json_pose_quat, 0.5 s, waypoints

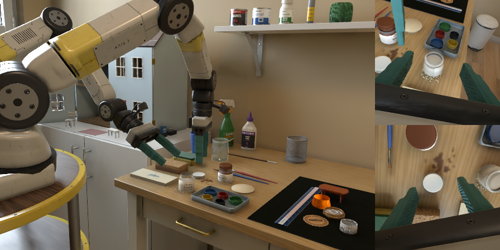R 673 -223 83, -1 0 -100, -92 -38 1, 66. L 549 -182 102, 15 -85 -51, -99 -14 -5, 80. Camera -264 -864 439, 78 59 -21, 60 -80 2
{"right": {"position": [0.673, -0.223, 0.083], "rotation": [0.002, 0.831, -0.557, -0.003], "gripper": 0.066}, "left": {"position": [0.549, -0.182, 0.102], "rotation": [0.309, 0.650, -0.577, 0.387], "gripper": 0.080}}

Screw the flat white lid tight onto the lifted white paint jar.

{"right": {"position": [0.680, -0.209, 0.057], "rotation": [0.002, 0.851, -0.525, 0.000]}, "left": {"position": [0.552, -0.197, 0.076], "rotation": [0.317, 0.675, -0.529, 0.406]}}
